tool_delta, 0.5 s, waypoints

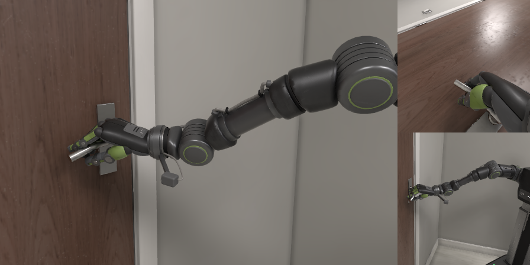R -207 234 784, -72 64 27, -67 -74 -3, 10, tips 16 47 112, 25 86 113, 6 59 115, -11 56 112, -28 74 99. Camera 1222, 0 23 97, 100 -1 0

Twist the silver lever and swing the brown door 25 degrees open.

R491466512527479467490t507535478i498473498m499485493r500509500l500500500
